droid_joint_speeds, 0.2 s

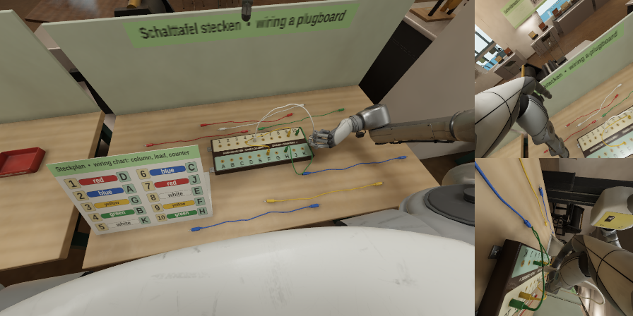R joints 44 77 -98 76 0 73 -32, 507 -387 911, 53 69 -48, -77 64 6, 0, tips 18 42 122, 20 65 124, 7 48 68, -11 47 60. L joints 117 32 -69 85 -98 94 -103, 553 -106 1360, 0 0 -100, -100 0 0, 73, tips 9 10 133, 16 -112 134, 6 -47 80, -11 -44 71. Torso joints 814. Base. Head -10 59. Camera 122 -16 1497, 50 -9 -86, -18 -98 0

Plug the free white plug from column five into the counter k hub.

[-0.02, -0.18, -0.11, -0.25, 0.10, 0.15, -0.14, 1.00, 0.000, 0.000, 0.000, 0.000, 0.000, 0.000, 0.000, 0.000, 0.000, 0.000, 0.000, 0.000, -0.01, 0.00, 0.00, 0.01, -0.01, -0.01, 0.01, 0.29, 0.000, 0.000, 0.000, 0.000, 0.000, 0.000, 0.000, 0.000, 0.000, 0.000, 0.000, 0.000, 0.006, 0.000, 0.000, 0.00, 0.00, 0.00]
